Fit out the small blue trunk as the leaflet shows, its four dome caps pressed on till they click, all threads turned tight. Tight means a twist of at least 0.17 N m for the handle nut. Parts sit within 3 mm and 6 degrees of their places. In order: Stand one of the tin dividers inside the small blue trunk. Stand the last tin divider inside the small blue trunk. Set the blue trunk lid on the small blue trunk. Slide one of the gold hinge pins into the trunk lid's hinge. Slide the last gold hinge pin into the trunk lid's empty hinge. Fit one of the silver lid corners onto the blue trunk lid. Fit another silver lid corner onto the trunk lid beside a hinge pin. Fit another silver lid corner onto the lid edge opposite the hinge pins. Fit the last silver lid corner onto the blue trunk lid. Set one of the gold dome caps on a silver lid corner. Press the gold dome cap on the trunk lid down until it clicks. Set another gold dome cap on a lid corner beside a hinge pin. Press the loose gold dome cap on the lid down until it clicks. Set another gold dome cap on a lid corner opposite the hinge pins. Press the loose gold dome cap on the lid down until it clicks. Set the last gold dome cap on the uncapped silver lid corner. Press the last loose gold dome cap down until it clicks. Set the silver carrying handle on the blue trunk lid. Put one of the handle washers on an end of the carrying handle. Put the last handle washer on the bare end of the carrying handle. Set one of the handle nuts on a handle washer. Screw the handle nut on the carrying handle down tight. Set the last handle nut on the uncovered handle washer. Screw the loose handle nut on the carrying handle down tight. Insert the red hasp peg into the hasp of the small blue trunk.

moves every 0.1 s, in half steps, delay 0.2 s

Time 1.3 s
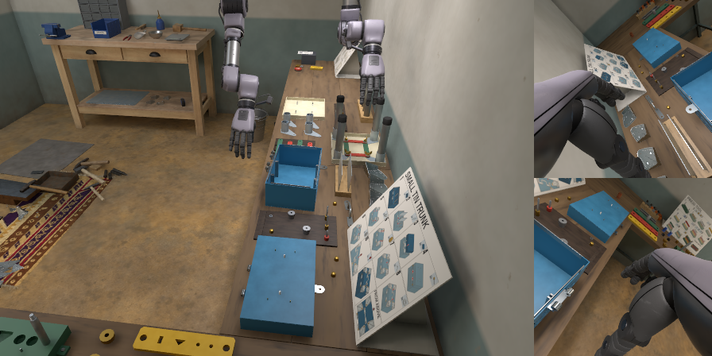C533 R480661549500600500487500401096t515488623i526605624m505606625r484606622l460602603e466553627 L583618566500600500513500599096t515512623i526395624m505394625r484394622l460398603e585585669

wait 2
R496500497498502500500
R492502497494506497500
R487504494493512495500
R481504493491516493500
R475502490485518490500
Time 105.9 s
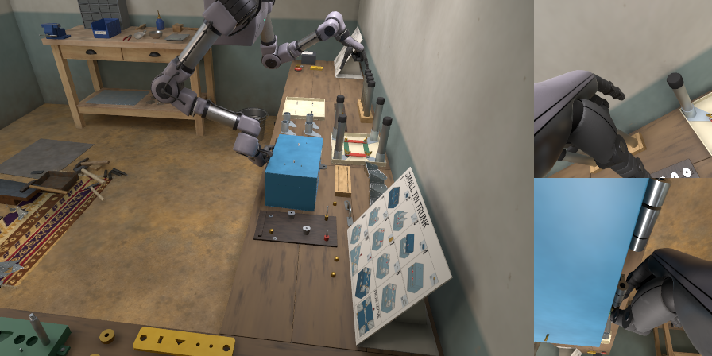C533 R502680578555504584476596512000t515534624i521555626m505545562r488543556l472540551e415605550 L598626682505600500400505505071t515512623i526395624m505456575r489460566l473463560e503619699

hold
Rt500499500
Rt500499500i500501500
Rt500497500i500503500
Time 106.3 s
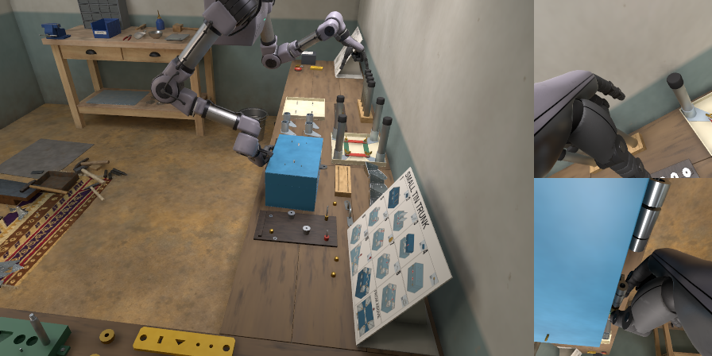C533 R501680578555504584476596512003t515533625i521557626m505545562r488543556l472540551e415605550 L598626682505600500400505505071t515512623i526395624m505456575r489460566l473463560e503619699

Rt500494500i501509500m500499503r500499503l500499502
Rt500493500i501509500m500499506r500498506l501498505
Rt500496500m500500507r500497507l501498506
Rm500500506r500498506l500499505
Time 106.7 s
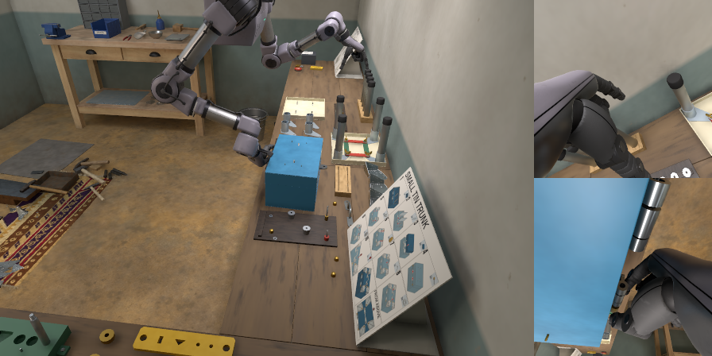C533 R501680578555504584476596512012t515527625i522564626m505544565r488542559l473539553e415605550 L598626682505600500400505505071t515512623i526395624m505456575r489460566l473463560e503619699

Rm500500506r500499504l500500504
R500500502l500500502
R504500514
R508498527m500500501r500500501
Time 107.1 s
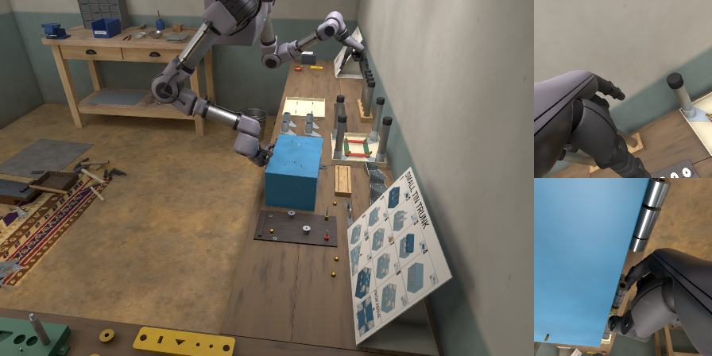C533 R502680578555504584476596512014t515526625i522567626m505544573r489540565l473538559e415605550 L598626682505600500400505505071t515512623i526395624m505456575r489460566l473463560e503619699

R509498533
R508498531
R507500519
R503500508
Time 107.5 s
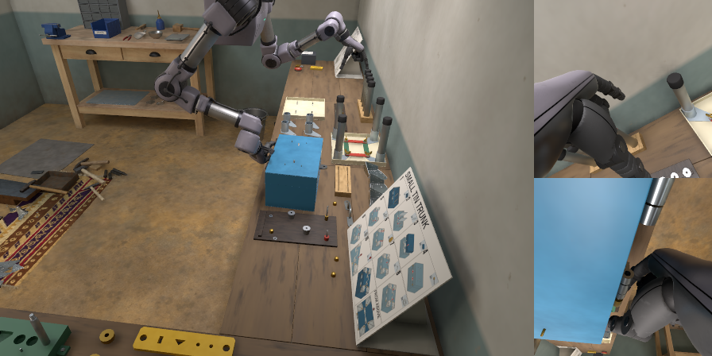C533 R503680584555504584476596512014t515526625i522567626m505544574r489540566l473538559e416606560 L598626682505600500400505505071t515512623i526395624m505456575r489460566l473463560e503619699

hold
hold
Rt501502500i500497500
Rt500506500i499494500
Ri499493500
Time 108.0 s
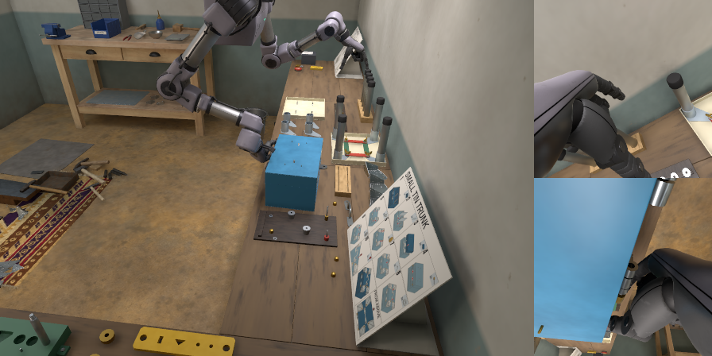C533 R503680585555504584476596512014t515526625i522567626m505544574r489540566l473538559e416606561 L598626682505600500400505505071t515512623i526395624m505456575r489460566l473463560e503619699

Rt500505500i500493500
Rt500505500i499493500
Rt500505500i499493500
Rt500505500i499493499
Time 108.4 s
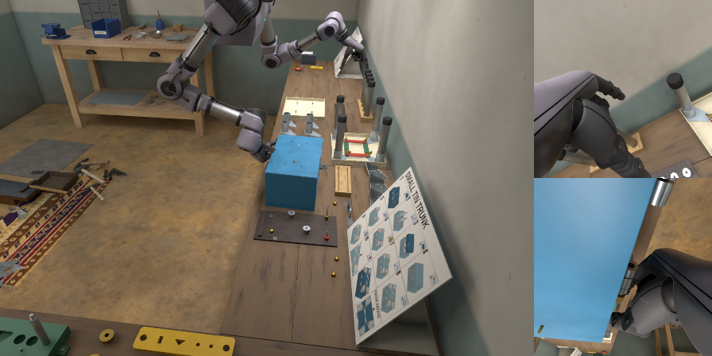C533 R503680585555504584476596512004t515532625i521559626m505544574r489540566l473538559e416606561 L598626682505600500400505505071t515512623i526395624m505456575r489460566l473463560e503619699

Rt500505500i499494499
R500500498t500505500
R499500494t500505500
R499500490t500504499i499496499
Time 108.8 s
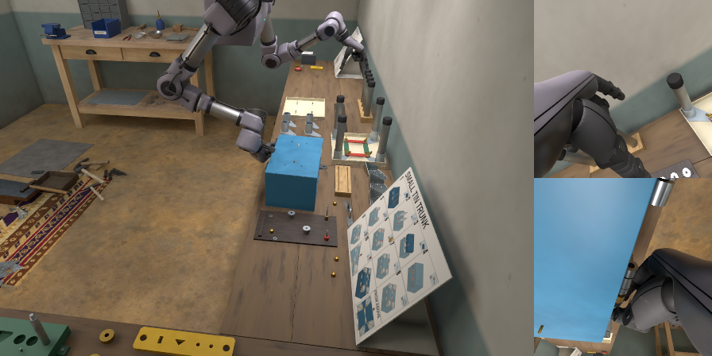C533 R503680585555504584476596512000t515538625i521551626m505544574r489540566l473538559e416606561 L598626682505600500400505505071t515512623i526395624m505456575r489460566l473463560e503619699

R498500486t501509496i499490496m500500498r500500498l500500499
R498500486t501508497i499491497m500500497r500500497l500500497
R499500490t501504499i500494498m500500497r500500497
R499500494t501504499m500500497r500500497l500500498
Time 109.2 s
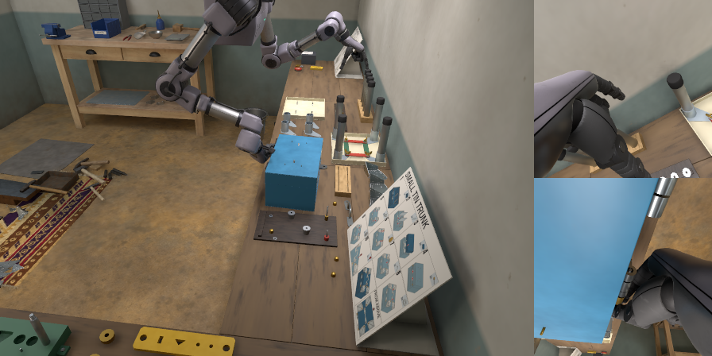C533 R503680583555504584476596512000t514541624i521549625m505544573r489540565l473538558e416606557 L598626682505600500400505505071t515512623i526395624m505456575r489460566l473463560e503619699

R499500494m500500497r500500497l500501498
R499500494t502509497i499489496r500501498
Rt503515495i499484493m500500497r500501498l500501498
R502498498t503516494i499483492m500500497r500501497l500501498
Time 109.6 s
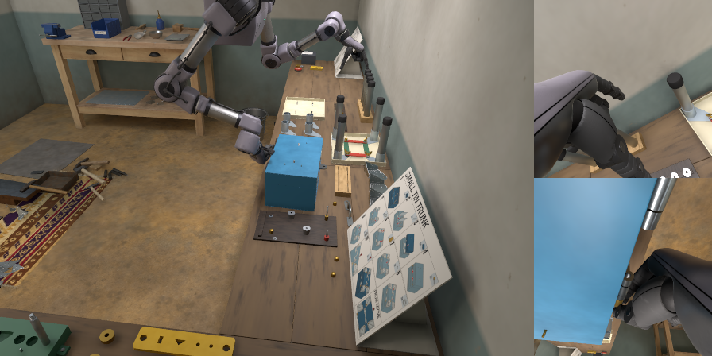C533 R503680582555504584476596512000t514541624i521550626m505544569r489540561l473538555e416605556 L598626682505600500400505505071t515512623i526395624m505456575r489460566l473463560e503619699

Rt503517493i498482491m500500497l500501498
Rm500500497r500501497l500501498
Rt504518492i498479489m500501498 Lt500498500i499506501
R499498506t506527486i497470482r500501499 Lt500495501i499510501
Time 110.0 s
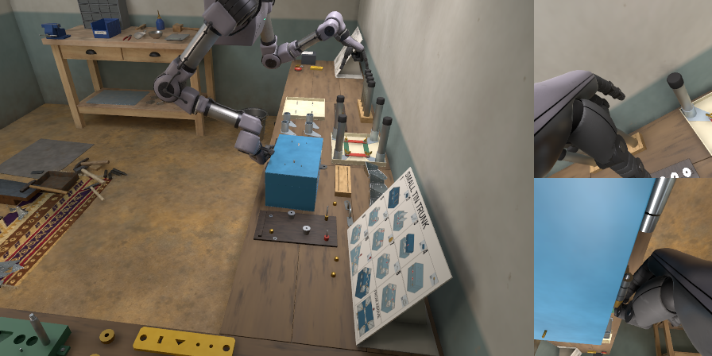C533 R503680582555504584476596512000t512543623i521549625m505544565r488541558l472540553e415605555 L598626682505600500400505505071t515512623i526395624m505456575r489460566l473463560e503619699

R492494513t507527486i498469481m500501499r500501499l500500499 Lt500492501i499511501
R470484516t508525487 Lt500491501i499510500
R453476513500500500500t506502500i500498499 Lt500490500i499510500
R453478509t506503500i500499500m500499501r500499502l500499501 Lt500490500i499511500
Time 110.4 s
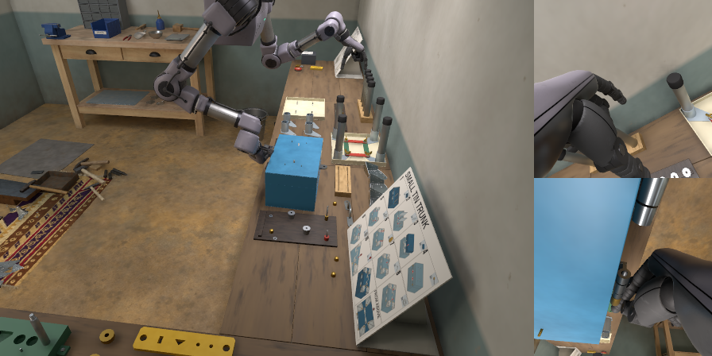C533 R501679584555504584476596512000t510553619i520537620m505545563r488543556l472540551e413603559 L598626682505600500400505505059t515506624i525406626m505456575r489460566l473463560e503619699

R465484507t506502500i500499500m500499502l500499502 Lt500489500i499511500
R482492504t505498502i500503501m500499503r500499503l500499503 Lt500489500i499511500
Rt505495503i501505502m500499505r500499504l500499503 Lt500489500i499511500
R500500500t505493503i501507503m500499505r500499504l500499503 Lt500489500i499511500
